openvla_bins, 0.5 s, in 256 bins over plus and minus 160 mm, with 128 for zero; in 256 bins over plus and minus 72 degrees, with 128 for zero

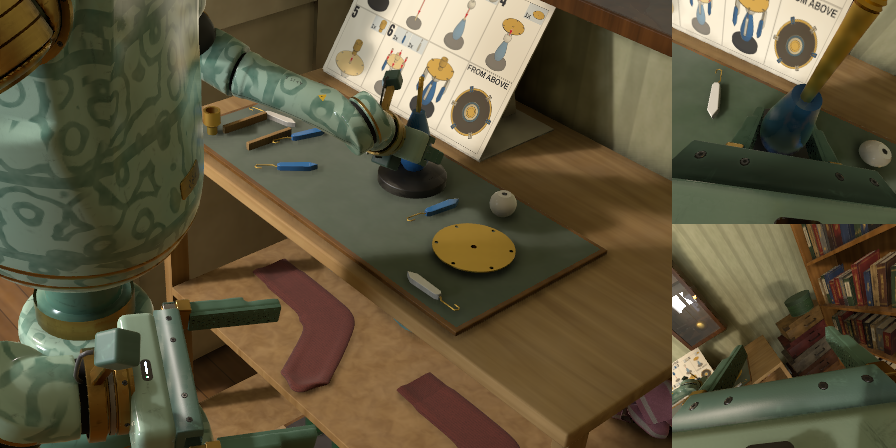R -43 116 846, 95 -7 31, 26 74 -63, 110. L 134 -118 1735, 47 13 87, 80 34 -49, 54. Base. Camera 1656, 4 -83 -56

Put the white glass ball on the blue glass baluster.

128 128 128 128 128 128 255 123 126 116 128 128 128 168 128 128 128
